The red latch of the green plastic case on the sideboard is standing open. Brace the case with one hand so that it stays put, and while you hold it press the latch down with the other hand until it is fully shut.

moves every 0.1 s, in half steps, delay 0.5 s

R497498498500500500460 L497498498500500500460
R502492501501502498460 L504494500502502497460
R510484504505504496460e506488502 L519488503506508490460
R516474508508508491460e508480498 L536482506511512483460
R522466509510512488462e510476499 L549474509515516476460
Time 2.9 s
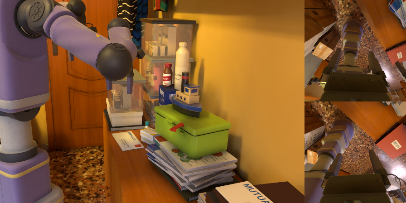C517 R473561470500600500585500447068e475529416 L431548520500600500585500447068e383508547

R526460512513512487500e510470499 L556470509517520473466
R526460514513512487500 L556470509517520473500
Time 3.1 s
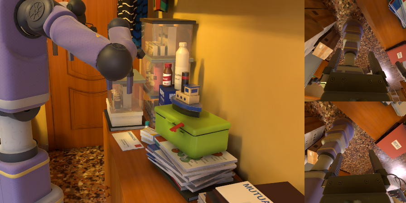C517 R473561470500600500585500447052e475529416 L432547520501600501585500447062e383507547

R528460515510512488500 L556470509517520473500
R529460514510514488500 L556470512517520473500
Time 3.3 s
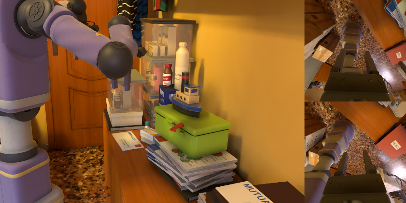C517 R476558471503600503583499444024e476527416 L436545521507600504582497443034e385506546

R528462513513514487500 L557470510517520473500
R528462513513512487500 L557470510517520473500
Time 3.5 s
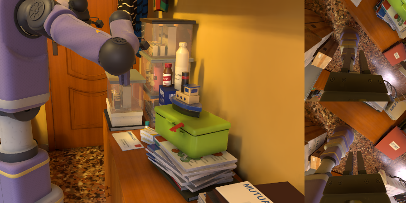C517 R479554472508599507580498440000e477524415 L443542522517598510577493437005e386504545

R529460514511512486500 L557470510517520473500
R529460514511514486500 L556470512518520471500
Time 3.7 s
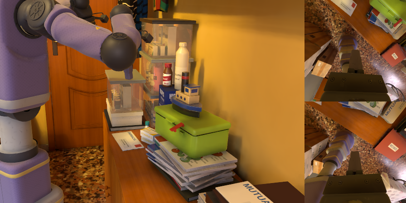C517 R482550474513598511577496437000e478522416 L449539523527595514571490431000e388503544

R528462515513514487500 L556472512516520470500
R528462515513512487500 L556472512515520472500
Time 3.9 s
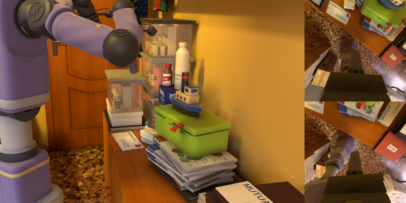C517 R486545475519597514573496432000e479521417 L456536524538591517565487425000e390502544

R529462514513512487500 L556472512517518473500
R529462514513512487500 L557472510518518471500
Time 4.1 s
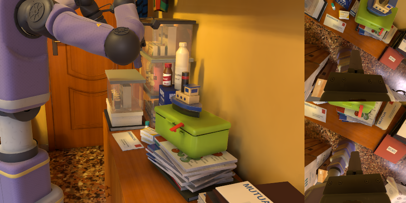C517 R490541477525595518570495429000e480519418 L463533525548586519557486419000e391502543

R531464515511512486500 L556472512518520471500
R530464516511512486500 L556472512517520473500
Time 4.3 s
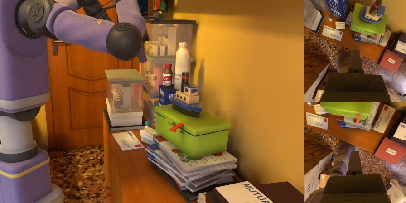C517 R493537479530593520566495425000e481516418 L469530527558579520550486414000e392502542

R530464516513514487500 L557474515517520473500
R533466516513514487500 L557474515518520471500e519508486
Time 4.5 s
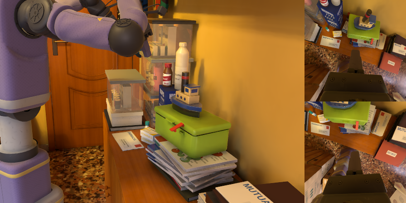C517 R497533480536591523562496422000e482514419 L476527528567572521542487410000e394503541

R533472516511512486500 L553476514515518472500
R528478513510510488500 L545482514514516478500
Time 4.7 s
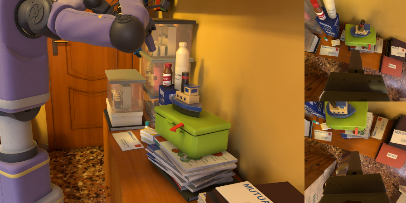C517 R501529482541588525558496419000e482512420 L483524529575563520534489407000e395504540

R521484511508508491500 L535488512511514483500
R515490510506506494500 L522492509507510485500
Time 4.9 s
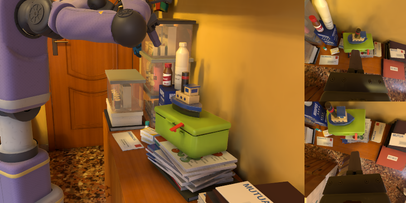C517 R504525484547584527554497416000e483509421 L490521531582554517526492404000e397505539

R507494504 L510494506505504489500
R500496500501500498500
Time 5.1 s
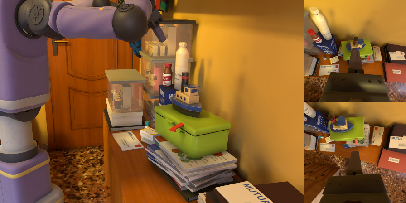C517 R509522486552581528549498413000e483506421 L496519532588545514518495402000e399505537

L494498498501500498500
hold
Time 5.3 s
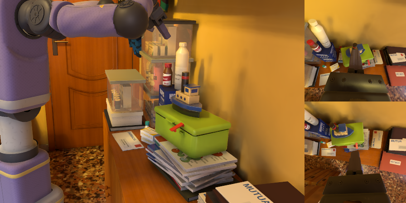C517 R512520487556578528546499411000e484505422 L501518534592539511512498401000e402506535

hold
hold
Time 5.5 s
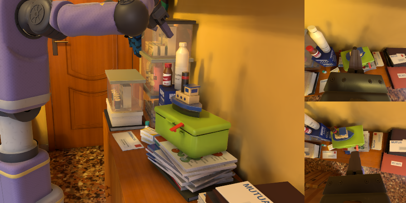C517 R513520488557577529545500411000e484504422 L503517535593535510510500401000e402507534

hold
R494498498 L492498495
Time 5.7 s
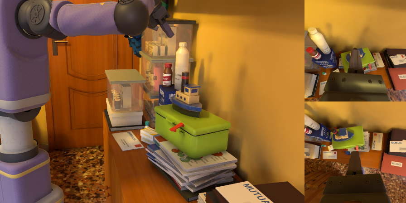C517 R513520488557577529545500411000e484504422 L503517535594534510510500401000e402507535

R492498497
L490498496
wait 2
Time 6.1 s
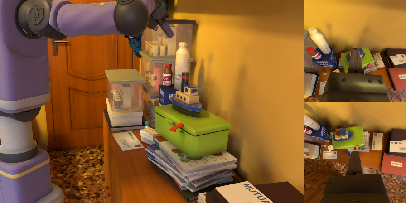C517 R513520488557577529545500411000e484504422 L503517535594534510510500401000e402507535

hold
R497500498 L495502497
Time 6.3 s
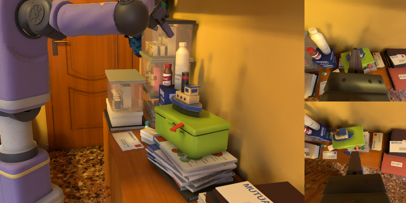C517 R513520488557577529545500411000e484504422 L503517535594534510510500401000e402507535

R497506498e502506501 L495508497e506514494
R496516500e501514503 L495516497e508530495
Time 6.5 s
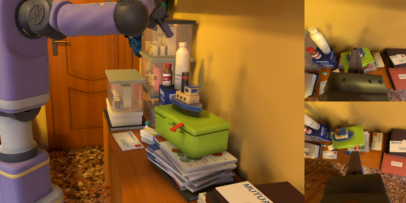C517 R513520488557577529545500411000e484504422 L502517535594534510510500401000e402507535

R496524500e501524503 L496524500e508542495
R496532500e501532503 L496532500e508548495
R497538498e501540503 L495540497500500500500e508554495
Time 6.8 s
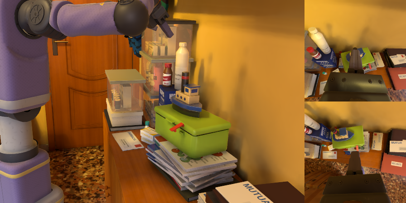C517 R513520488557577529545500411000e484504422 L503517535594534510510500401000e402507535

R497546498e501546503 L495546497e507558497
R496550500e502550504 L494550498e507560497
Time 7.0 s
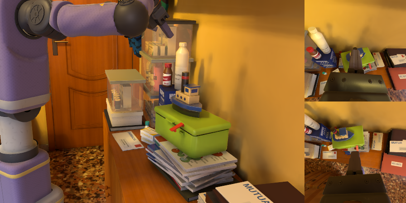C517 R513521488557577529545500411000e484506422 L503519535594534510510500401000e402511535

R496546500e502550504 L494546498e507558497
R497538498e502546504 L496540500e507550497
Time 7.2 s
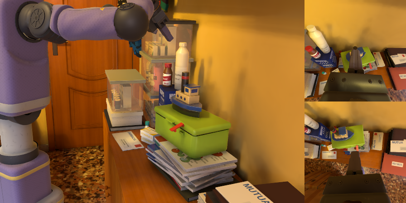C517 R513525488557577529545500411000e484510422 L503522535594534510510500401000e402516535

R497534498e502540504 L497536498e508544498
R497540498e502542504 L495538497e508548498
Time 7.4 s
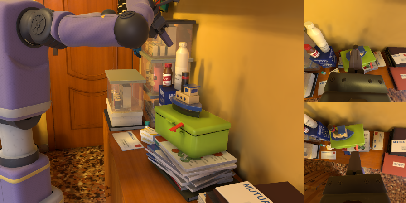C517 R513530488557577529545500411000e484515422 L503527535593534510510500401000e403523535

R497540498e502544504 L495538497e506548499
R497538498e504544505 L496540500e507548497
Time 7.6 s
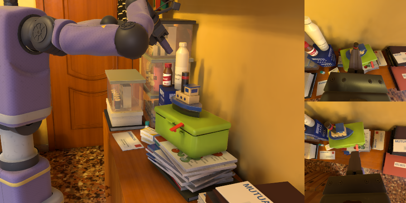C517 R513536488557577529545500411000e484522423 L503533535593534510510500401000e403529535

R497534498e503538507 L496536500e507542497
R497530498e502532504 L495530497e507536500
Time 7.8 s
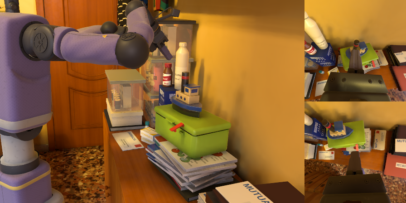C517 R513540488557577529545500411000e484527423 L503538535593534510510500401000e403534535

R497534498e504540505 L495534497e507542500
R496538500e505544508 L496536500e507546500
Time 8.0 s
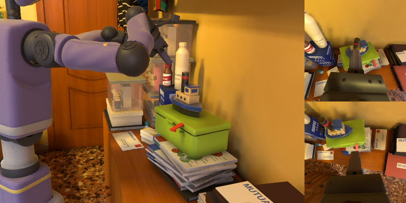C517 R513545488557577529545500411000e485532423 L503542535593534510510500401000e403540536

R497540501e503546507 L497540498e508548498
R497538498e503546507 L497538498e508546498
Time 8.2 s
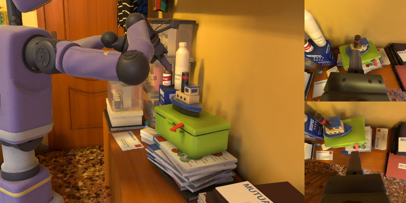C517 R513549488557577529545500411000e485537424 L503547535593534510510500401000e404545536

R497536498e503544507 L497536498e507544500
R497538498e503546507 L495538497e507546500
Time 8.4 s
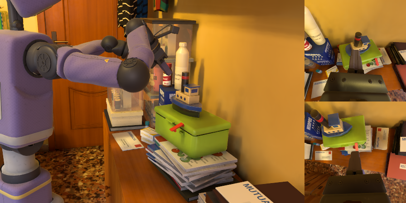C517 R513553488557577529545500411000e485542424 L503550535593534510510500401000e404550536

R497538498e503544507 L494536498e507546500
R497534498e503542507 L496536500e507544500
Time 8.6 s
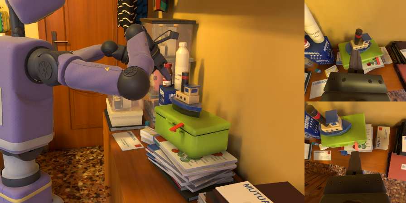C517 R513557488557577529545500411000e485547425 L503555535593534510510500401000e404555536

R497536498e503544507 L497538498e507544500
R497538498e503546507 L497538498e507544500
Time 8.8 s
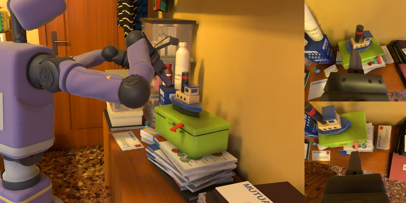C517 R513561488557577529545500411000e486553426 L503559535593534510510500401000e405560537

R497538498e503544507 L497536498e507544500
R497536498e505544508 L496534500e507544500
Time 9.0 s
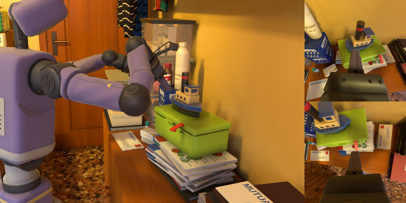C517 R513566488557577529545500411000e486558426 L503563535593534510510500401000e405566537

R497536498e504544509 L496536500e507546500
R497536498e504544509 L497536498e507546500
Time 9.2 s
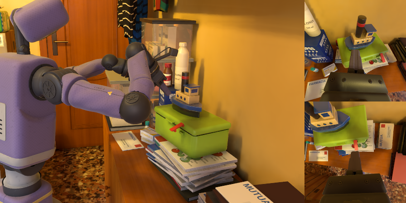C517 R513570488557577529545500411000e486564427 L503568535593534510510500401000e405571537

R498534499e504544509 L497534498e508546498
R497536498e504546509 L497534498e508546498
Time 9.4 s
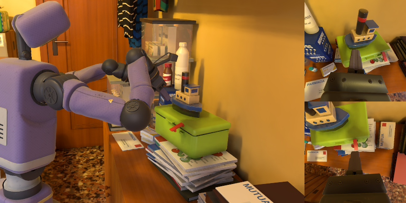C517 R513574488557577529545500411000e486569428 L503572535593534510510500401000e406576538

R497534498e504544509 L497534498e507546500
R497528498e506538509 L495528497e510544499
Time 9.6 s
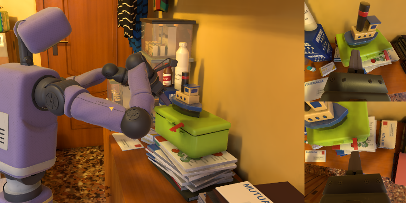C517 R513579488557577529545500411000e487575428 L503576535593534510510500401000e406581538

R497520498e505530508 L495520497e510536499
R497512498e503520507 L496512500e509524496
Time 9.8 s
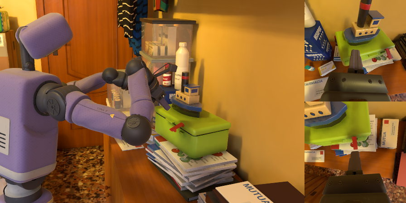C517 R513583488557577529545500411000e487580429 L503580535593534510510500401000e407587538

R497504498 Le506512494
L497500498
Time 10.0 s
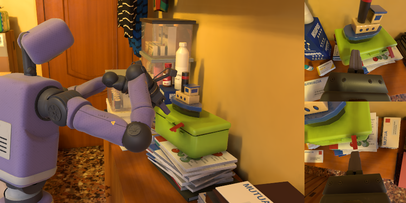C517 R513587488557577529545500411000e487585430 L503585535593534510510500401000e407592538

hold
hold
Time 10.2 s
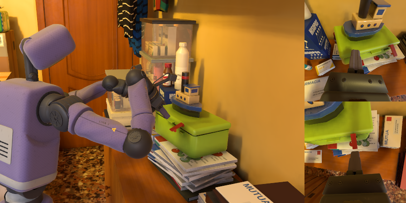C517 R513590488557577529545500411000e488589431 L502588534593534510510500401000e408596538

L513502501
L531508503
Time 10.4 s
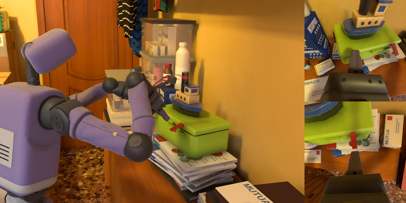C517 R513591488557577529545500411000e488590432 L502589535593534510510500401000e408598538

L539516506
L541522507
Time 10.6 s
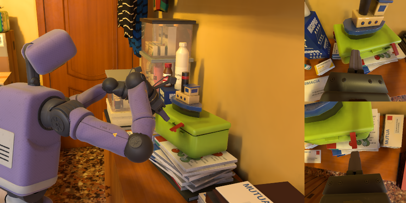C517 R513591488557577529545500411000e488590432 L502588534593534510510500401000e408598538

L530524505e522478481
L515520502e515482491
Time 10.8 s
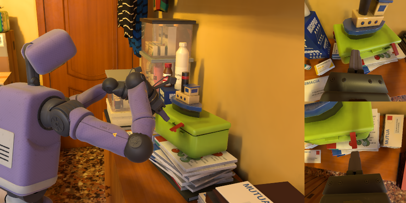C517 R513591488557577529545500411000e488590432 L503589535593534510510500401000e409597537

L503514502
L498510499
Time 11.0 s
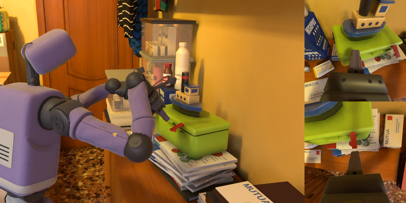C517 R513591488557577529545500411000e488590432 L508590535593534510510500401000e412595534

L497508498
L496506500
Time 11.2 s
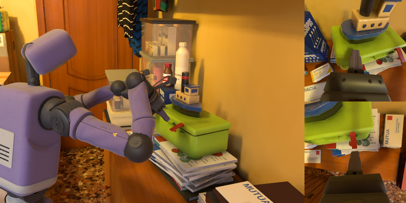C517 R513591488557577529545500411000e488590432 L512593536593534509510500401000e414593532

hold
hold
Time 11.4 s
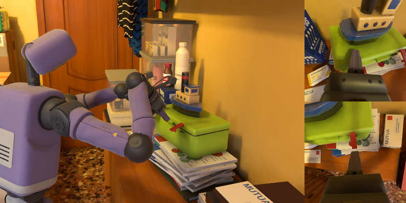C517 R513591488557577529545500411000e488590432 L514595536593534510510500401000e415593532

hold
R509518508 L496508500
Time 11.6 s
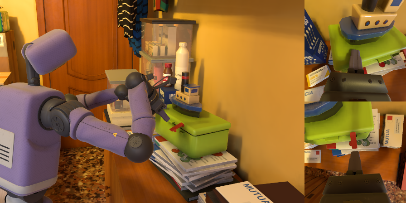C517 R513591488557577529545500411000e488590432 L514596536594534510510500401000e415593532

R519536514e495510490
R523540517
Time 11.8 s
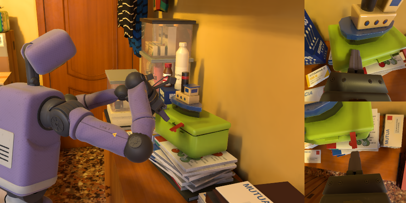C517 R512591488557577529545500411000e488590432 L514596536594533510510500401000e415593532

R521538516
R514536509501500498500 L497510501
R503534502
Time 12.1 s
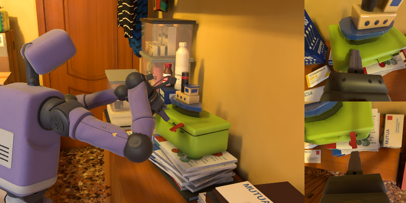C517 R513591488557577529545500411000e488591432 L514596536594533510510500401000e415593532

R502530501
R503524502
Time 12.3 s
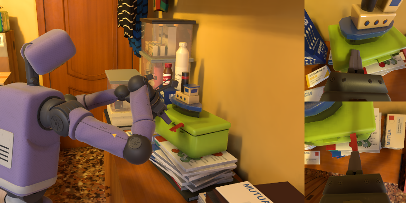C517 R516596490557577529545500411000e488592431 L514596536594533510510500401000e415593532

R505520503
R507518504
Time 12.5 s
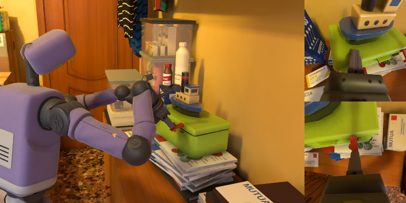C517 R518601492557577529545500411000e487594430 L514596536594533510510500401000e415593532

R508514505
R508512503
